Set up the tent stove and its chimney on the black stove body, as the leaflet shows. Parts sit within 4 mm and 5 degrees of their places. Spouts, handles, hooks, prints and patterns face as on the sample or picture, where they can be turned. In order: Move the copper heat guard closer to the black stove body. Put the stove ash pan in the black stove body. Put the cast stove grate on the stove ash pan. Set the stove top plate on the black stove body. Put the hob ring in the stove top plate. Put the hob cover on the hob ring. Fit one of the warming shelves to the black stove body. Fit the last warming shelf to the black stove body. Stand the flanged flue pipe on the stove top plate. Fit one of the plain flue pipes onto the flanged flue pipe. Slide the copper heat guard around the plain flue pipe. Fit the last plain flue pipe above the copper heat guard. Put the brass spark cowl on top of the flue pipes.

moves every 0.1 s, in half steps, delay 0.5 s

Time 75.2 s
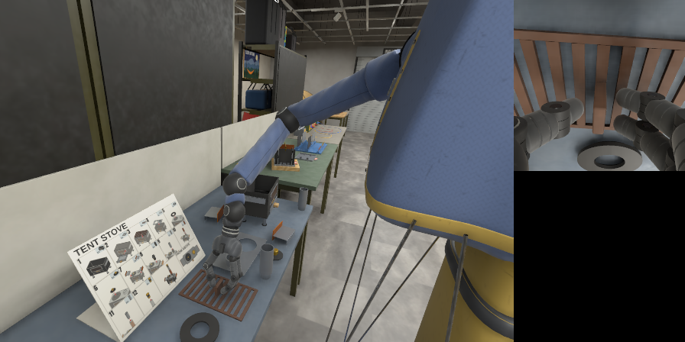C520 R476672423485592464592501462032t500472677i515526678m485526678e539541536

Rt500506500i500496500m500496500
Rt500506500i500496500m500496500
Rt500506500i500496500m500496500
Rt500505500i500496500m500496500
Rt500500499i500496500m500496500
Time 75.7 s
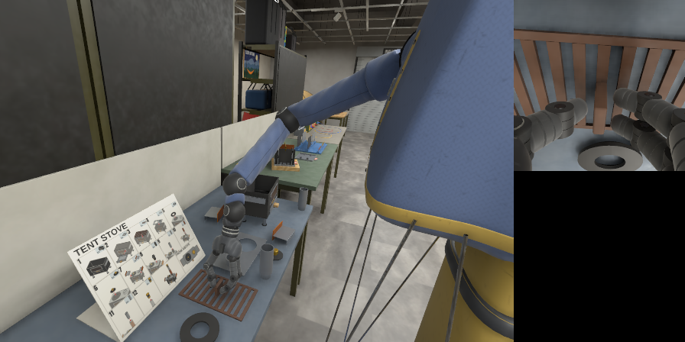C520 R476672423485592464592501462023t500478677i515523678m485523678e539541536

Rt500500499i500495500m500496500
Rt500506498i500497499m500498499
Rt500517493i500491496m500491496
Rt500526488i500484493m500484493
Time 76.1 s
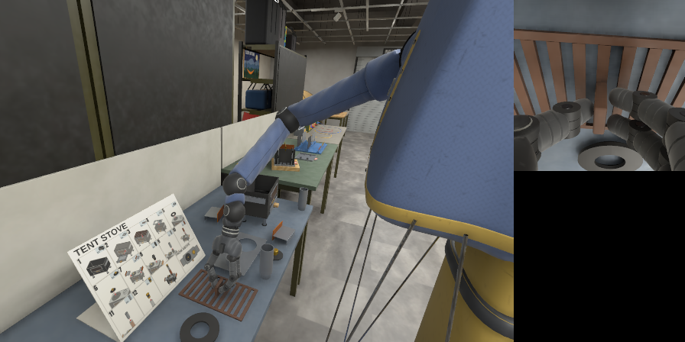C520 R476672423485592464592501462012t500484677i515518678m485518678e539541536

Rt500527486i500481492m500481492
Ri500481492m500481492
hold
hold
hold
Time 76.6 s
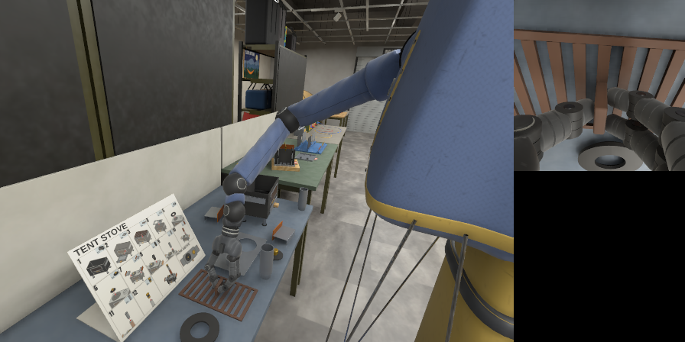C520 R476672423485592464592501462006t500487676i515515678m485515677e539541536

R500478498
R500456500500502500500
R502422506500504500500
R509396517500508500500e511444541
R512384537500522500500e528436556
R516388555500538500500e546440563
R519402567500546500500e562452566
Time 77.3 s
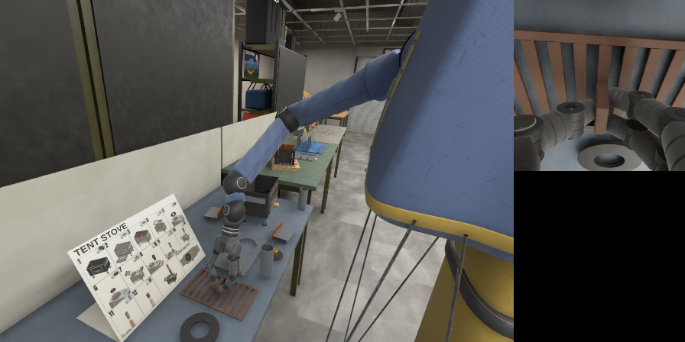C520 R476669423484592465592501461006t500487676i515516678m485516678e540539537

R523412576498550500500e570458563
R524424584498552498500t500525487i500480491e572460559
R524432586500554500500e571462553
R524442588500556500500e569466547
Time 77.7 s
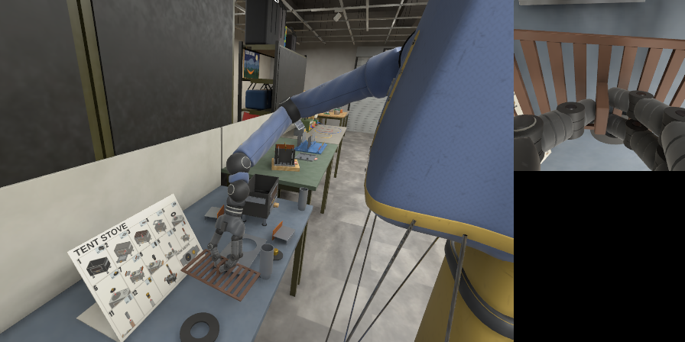C520 R479648431479592468585501448006t500487676i515516678m485516678e545528548

R524448592500556500500e569468543
R526454594500556500500e566466539
R527458596500556500500e562466532
R527462598500556500500e562466532
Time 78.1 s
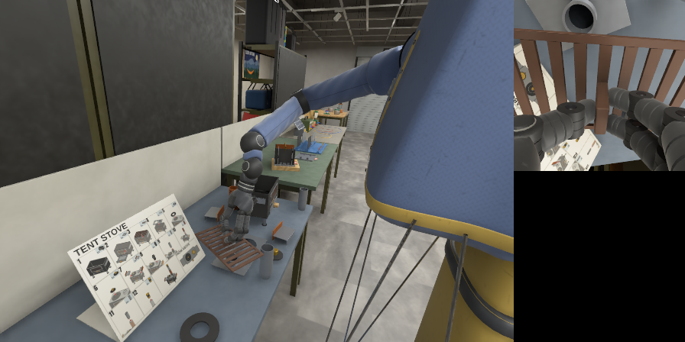C520 R483633448469592477560500420006t500487676i515516678m485516678e560519560

R527466602502554498500e560470532
R529470606502552498500e560472526
R529470608502548500500e566468527
R528474612502540500500e578466529
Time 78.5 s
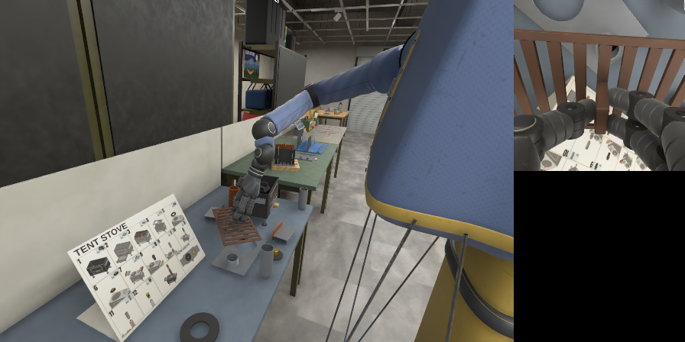C520 R488624468462592490524500403006t500487676i515516678m485516678e573513568

R530476616500530500500e594468527
R532480620500518498500e612470528
R534482623e623470522
R532484622e623472516
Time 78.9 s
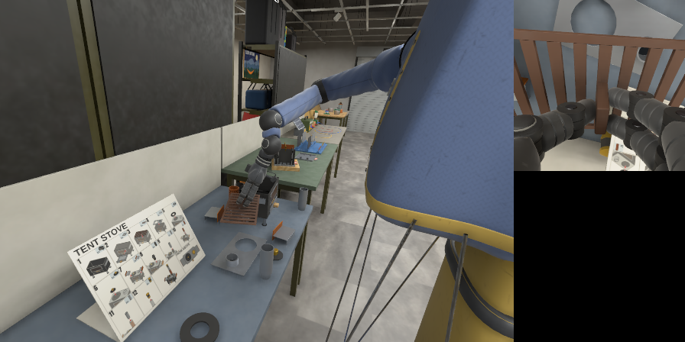C520 R494618491461592505487500401006t500487676i515516678m485516678e586506574

R532488620502500500500e615474512
R532490620e610476508
R532492622502500502500e602478501
R532496622e592480498
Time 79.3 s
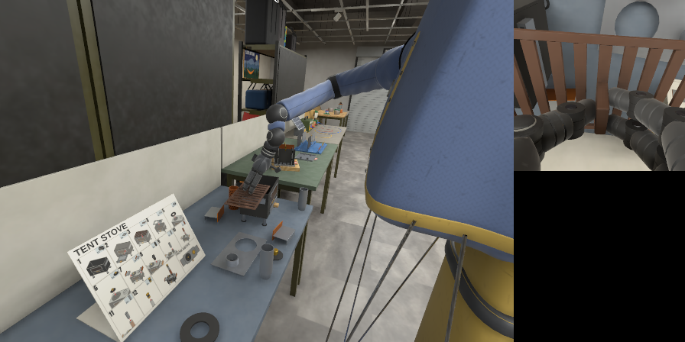C520 R501615516463593510472500404006t500487676i515516678m485516678e607500579

R532500620t500524488m500480491
R530506612
R528514594
R518524557
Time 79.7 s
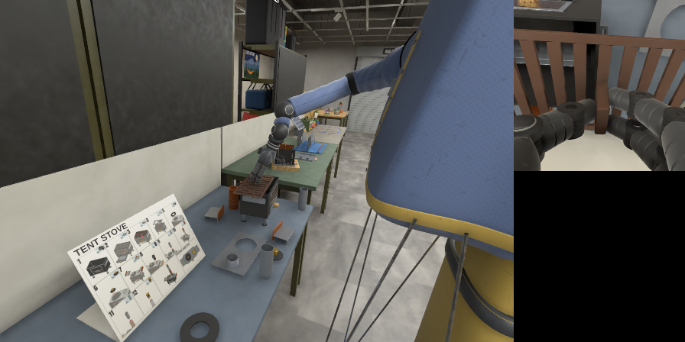C520 R507614542463592511473500404006t500487676i515516678m485516678e629495580

R507528521
R500518498
R500502494
hold
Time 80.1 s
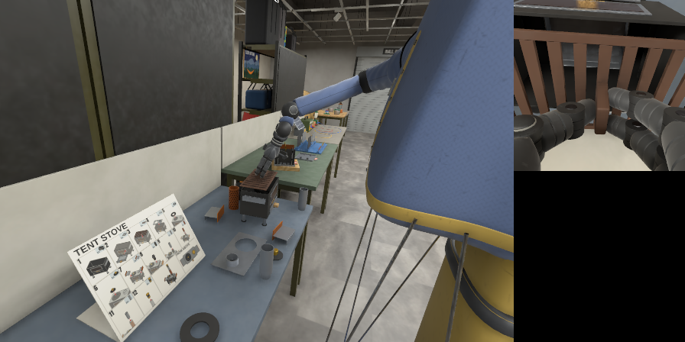C520 R513617566463592510473500404006t500487676i515516678m485516678e643493579

hold
hold
hold
hold
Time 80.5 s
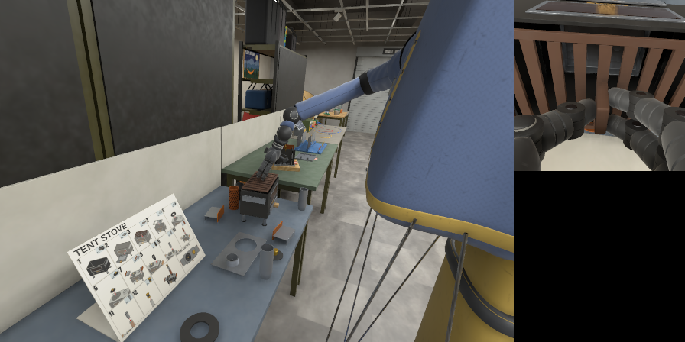C520 R514622569463592511473500404006t500487676i515516678m485516678e643495579

R500492496
hold
hold
hold
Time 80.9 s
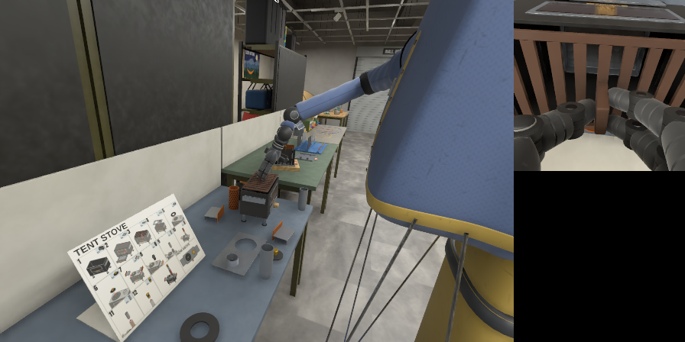C520 R514622569463592511472500404006t500487676i515516678m485516678e643495579

R502494496
R502498496498498500500
R502500496496498500500
R500502498496498502500i500479490
R500502498
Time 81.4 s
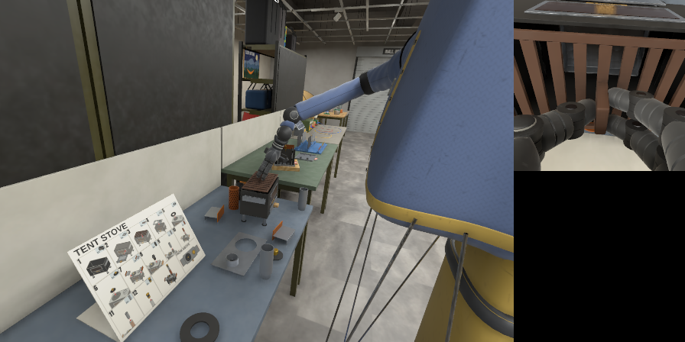C520 R514622569463592511473500404006t500487676i515516678m485516678e643495579

R502504496
R502504496498500500500
R502504496
R502500498
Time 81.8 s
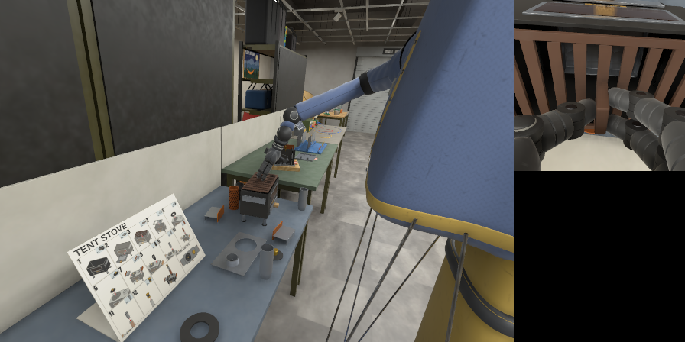C520 R514623568463592509473498404006t500487676i515516678m485516678e643495579

R502496498
hold
hold
hold
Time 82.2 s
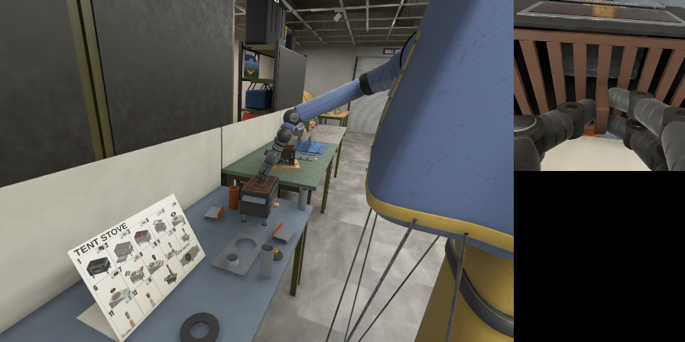C520 R514626568462592507474497404006t500487676i515516678m485516678e643496579

R500510496
R500530496e482508501
R502544498502500500500
R502546498
R504550496
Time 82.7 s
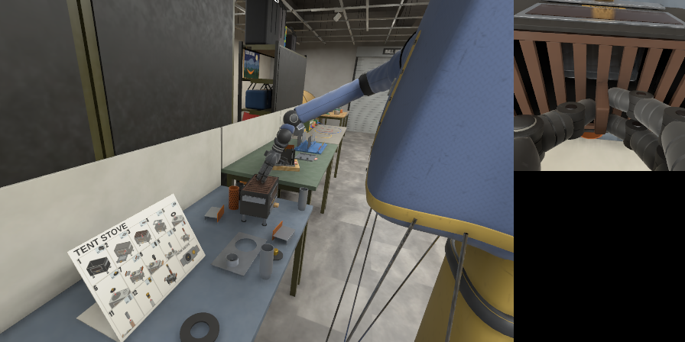C520 R514627568462592507474497404006t500487676i515516678m485516678e643496579

R504550496
R502544498
R502540498
R500528496500500502500
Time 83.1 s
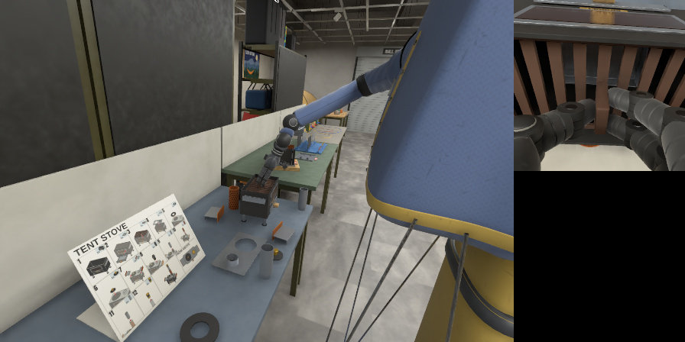C520 R514634569462592508474497404006t500487676i515516678m485516678e639499579

R502516496t500523489
R502502496
hold
hold
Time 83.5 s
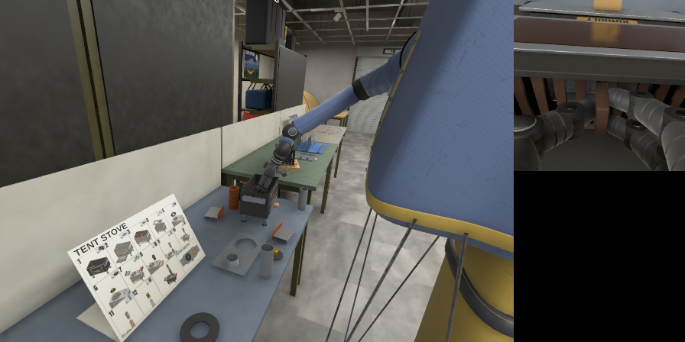C520 R514646569462592508474497404006t500487676i515516678m485516678e635503579

hold
R500496498t500518492i500484493m500484493
Rt500506498i500494498m500494498
Rt500499500i500501500m500501500
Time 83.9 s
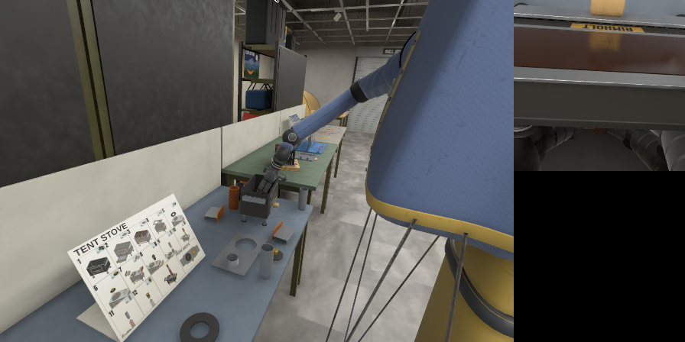C520 R514650568462592508474497404006t500487676i515515678m485516678e635505579

Rt500498500i500502500m500502500
Rt500497500i500503500m500503500
Rt500496500i500504500m500504500
Rt500485500i500512500m500512500
Rt500479500i500519500m500519500
Rt500477500i500520500m500520500
Ri500513500m500513500
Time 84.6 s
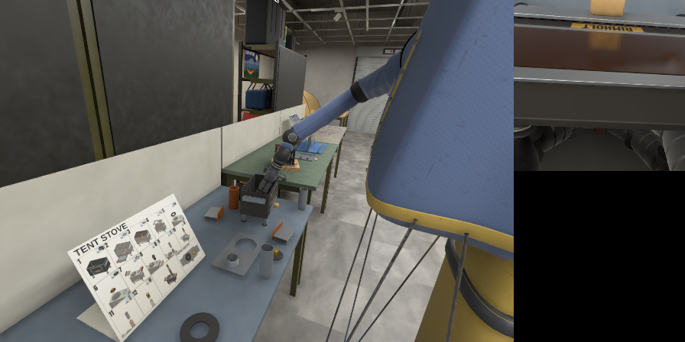C520 R514650568462592508474497404011t500485677i515518678m485518678e634505579

hold
Ri500502500
hold
hold
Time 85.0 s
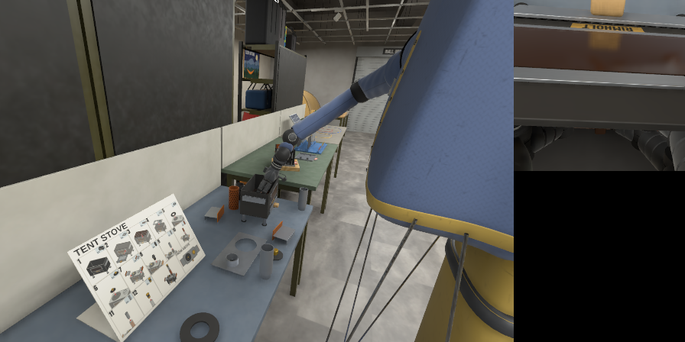C520 R514650568462592508474497404041t500468677i515531678m485531678e634505579

R500494498
R500480498
R500462498
R502434496e518470503
R502412494502496498500
R496402478508482495500
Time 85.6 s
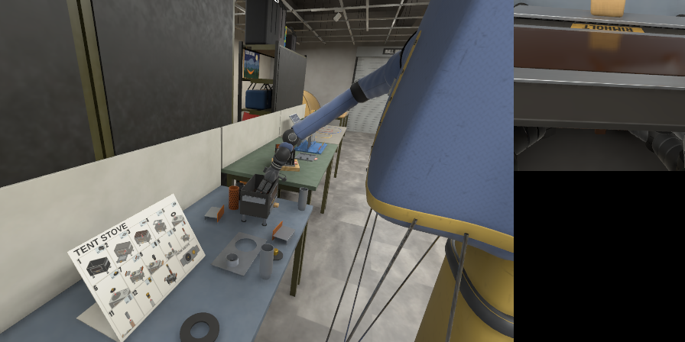C520 R514650568462592508474497404061t500457677i515540678m485541678e634505579

R489406459515466491500
R480424435521454487500
R477446420521448485500
R474466410521444485500e430494503
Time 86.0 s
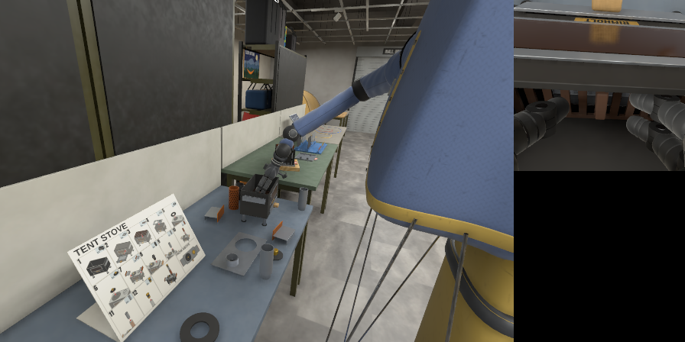C520 R514641568461592508474497404061t500457677i515540678m485541678e639499579

R476478408521444483500e420494505
R476486410521444483500e410500500
R476494410519442483500e410506498
R478498414517442483500e408506494
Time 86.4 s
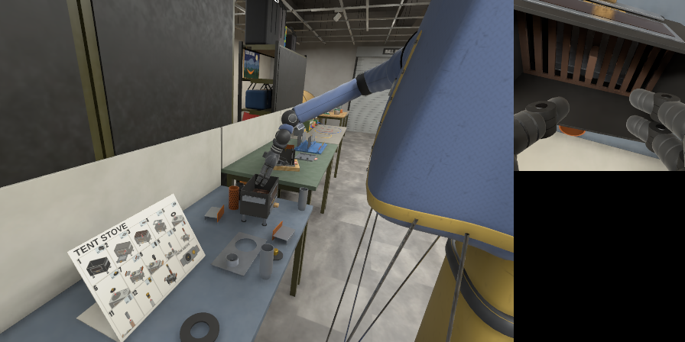C520 R512624559465593509499509400061t500457677i515540678m485541678e635495580

R480500414517442483500e403504489
R480502416517440483500e401500487
R480508418515440483500e401502483
R477508420513442483500e399506477
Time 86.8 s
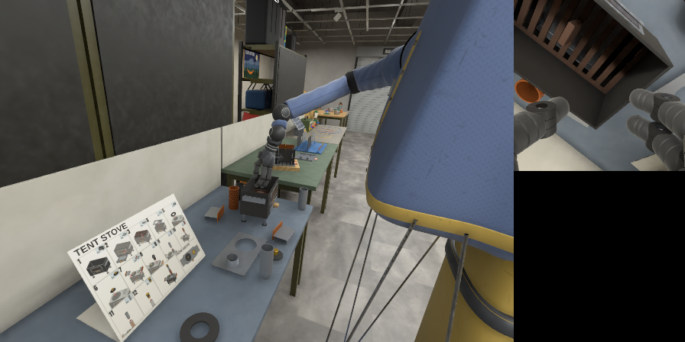C520 R507620541472595510540521411061t500457677i515540678m485541678e617495580

R479510420513442483500e398504473
R479510420513440485500e400502469
R481512421511440485500
R481516421511440483500
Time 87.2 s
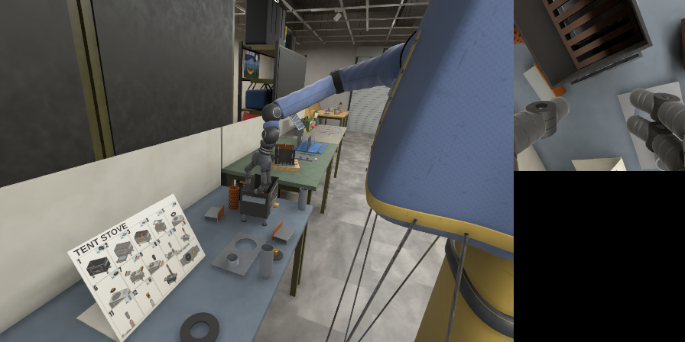C520 R502621524478597511576524439061t500457677i515540678m485541678e596495578

R479516420509440483500
R479518420509440483500
R481520421507442482500
R482522419505442482500e408506444
